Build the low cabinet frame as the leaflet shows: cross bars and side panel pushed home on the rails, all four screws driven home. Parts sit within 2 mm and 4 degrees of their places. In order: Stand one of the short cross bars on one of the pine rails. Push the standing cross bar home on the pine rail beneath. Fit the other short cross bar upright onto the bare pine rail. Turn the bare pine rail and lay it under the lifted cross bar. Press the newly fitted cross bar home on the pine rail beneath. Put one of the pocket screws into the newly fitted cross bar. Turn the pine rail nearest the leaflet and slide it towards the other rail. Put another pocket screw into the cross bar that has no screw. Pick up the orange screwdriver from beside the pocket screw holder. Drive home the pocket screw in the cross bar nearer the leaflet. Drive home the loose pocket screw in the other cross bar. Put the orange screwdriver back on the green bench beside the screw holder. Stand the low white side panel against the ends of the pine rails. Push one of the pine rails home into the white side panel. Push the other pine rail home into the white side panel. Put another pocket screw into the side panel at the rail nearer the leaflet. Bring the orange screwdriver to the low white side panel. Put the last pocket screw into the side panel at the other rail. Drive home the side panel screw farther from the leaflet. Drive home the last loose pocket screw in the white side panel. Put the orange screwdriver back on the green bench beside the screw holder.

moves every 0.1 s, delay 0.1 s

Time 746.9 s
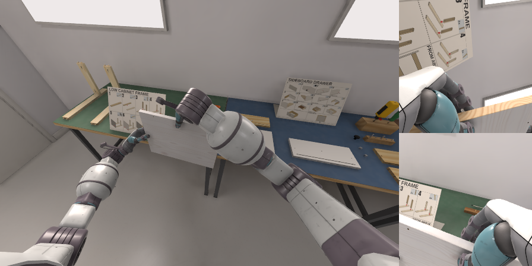C546 R475608372462591513523496597012t521545653i533578654m509577654e582621304 L429643386589458480477498403012t522458652i534426655m509426654e390641262 E502546

L502500499t503485495i498508497m499507497
L501499499t501500500i500500501m500501500
L501498499t500501500i500499500m500499500
hold
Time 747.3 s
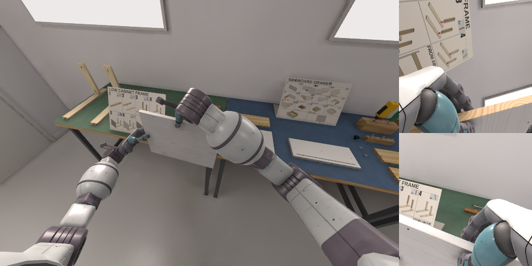C546 R475608372461591513523496597012t521545653i533578654m509577654e582621304 L429643386589458480477498403013t522459653i534426655m509426654e390641262 E502546

Lt500500499i500499500m500499500
Li500499500m500499500
Lt500504500i500494500m500495500
L499499500t500502500i500496499m500496500
